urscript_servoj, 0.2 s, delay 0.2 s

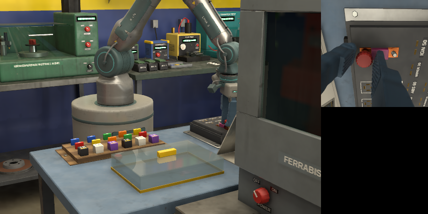R joints -32 30 114 3 39 -44, 440 260 72, -4 1 -100, -96 28 5, 31. Torso joints 222. Base. Camera 1660 -699 499, -85 48 -24, 49 87 0
servoj([-0.5509, 0.5163, 1.9829, 0.0478, 0.6743, -0.7746])
rq_move(167)
set_torso([0.222])
set_base([0.000, 0.000, 0.0000])

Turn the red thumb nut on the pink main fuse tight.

servoj([-0.5446, 0.5276, 1.9642, -0.0104, 0.7232, -1.6358])
set_base([0.000, 0.000, 0.0001])
